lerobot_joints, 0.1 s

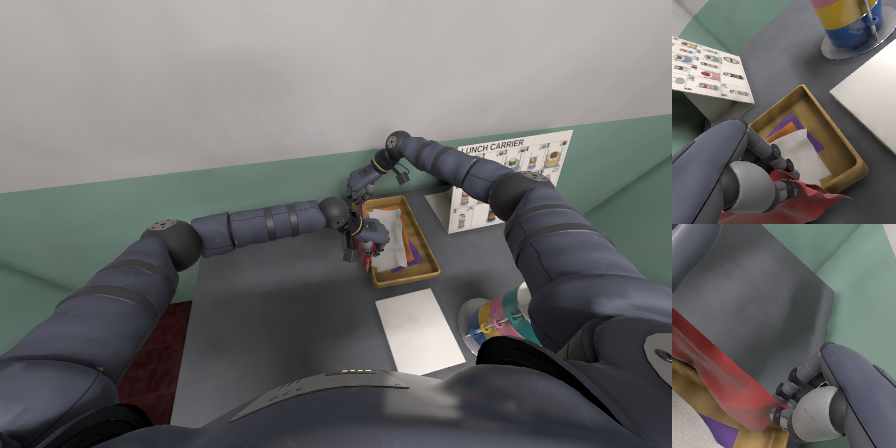R joints 69 32 -82 59 110 -66 -75, 605 -166 114, 1 -5 -100, -2 100 -5, 0, tips 14 39 125, 20 53 126, 4 50 126, -12 47 122, -27 49 110. L joints 63 7 -92 86 72 -44 -12, 419 -165 100, -1 -5 -100, -2 100 -5, 0, tips 14 -40 126, 22 -53 126, 3 -51 127, -13 -47 122, -28 -49 109. Torso joints 763. Base. Head -9 54. Camera 122 -11 685, 58 -9 -81, -15 -99 0
{"right_j1.pos": 69.1, "right_j2.pos": 31.7, "right_j3.pos": -82.1, "right_j4.pos": 58.8, "right_j5.pos": 109.8, "right_j6.pos": -65.5, "right_j7.pos": -74.9, "right_grip.pos": 0, "right_thumb_x.pos": 14.4, "right_thumb_y.pos": 39.0, "right_thumb_z.pos": 124.9, "right_index_x.pos": 20.0, "right_index_y.pos": 52.7, "right_index_z.pos": 126.0, "right_middle_x.pos": 4.3, "right_middle_y.pos": 50.4, "right_middle_z.pos": 125.6, "right_ring_x.pos": -12.5, "right_ring_y.pos": 46.9, "right_ring_z.pos": 122.0, "right_little_x.pos": -27.3, "right_little_y.pos": 49.2, "right_little_z.pos": 109.6, "left_j1.pos": 63.4, "left_j2.pos": 7.5, "left_j3.pos": -91.9, "left_j4.pos": 85.8, "left_j5.pos": 72.4, "left_j6.pos": -44.0, "left_j7.pos": -12.2, "left_grip.pos": 0, "left_thumb_x.pos": 14.0, "left_thumb_y.pos": -39.9, "left_thumb_z.pos": 125.7, "left_index_x.pos": 22.1, "left_index_y.pos": -52.6, "left_index_z.pos": 126.2, "left_middle_x.pos": 3.1, "left_middle_y.pos": -50.7, "left_middle_z.pos": 126.7, "left_ring_x.pos": -12.7, "left_ring_y.pos": -47.2, "left_ring_z.pos": 121.9, "left_little_x.pos": -27.9, "left_little_y.pos": -49.3, "left_little_z.pos": 108.8, "t1.pos": 763.4, "forward.pos": 0.0, "left.pos": 0.0, "turn_left.pos": 0.0, "pan.pos": -8.6, "tilt.pos": 54.4}

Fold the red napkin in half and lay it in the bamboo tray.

{"right_j1.pos": 68.6, "right_j2.pos": 32.6, "right_j3.pos": -81.6, "right_j4.pos": 58.2, "right_j5.pos": 110.0, "right_j6.pos": -65.8, "right_j7.pos": -76.0, "right_grip.pos": 0, "right_thumb_x.pos": 17.1, "right_thumb_y.pos": 59.4, "right_thumb_z.pos": 117.0, "right_index_x.pos": 19.6, "right_index_y.pos": 41.0, "right_index_z.pos": 121.6, "right_middle_x.pos": 4.7, "right_middle_y.pos": 44.4, "right_middle_z.pos": 123.0, "right_ring_x.pos": -12.5, "right_ring_y.pos": 46.8, "right_ring_z.pos": 122.0, "right_little_x.pos": -27.2, "right_little_y.pos": 49.2, "right_little_z.pos": 109.6, "left_j1.pos": 63.1, "left_j2.pos": 5.5, "left_j3.pos": -92.0, "left_j4.pos": 83.6, "left_j5.pos": 72.2, "left_j6.pos": -43.8, "left_j7.pos": -13.0, "left_grip.pos": 0, "left_thumb_x.pos": 16.6, "left_thumb_y.pos": -62.9, "left_thumb_z.pos": 117.1, "left_index_x.pos": 20.2, "left_index_y.pos": -40.1, "left_index_z.pos": 121.2, "left_middle_x.pos": 4.1, "left_middle_y.pos": -44.0, "left_middle_z.pos": 123.4, "left_ring_x.pos": -12.6, "left_ring_y.pos": -47.4, "left_ring_z.pos": 121.5, "left_little_x.pos": -27.8, "left_little_y.pos": -49.2, "left_little_z.pos": 108.7, "t1.pos": 763.4, "forward.pos": 0.0, "left.pos": 0.0, "turn_left.pos": 0.0, "pan.pos": -8.6, "tilt.pos": 54.3}
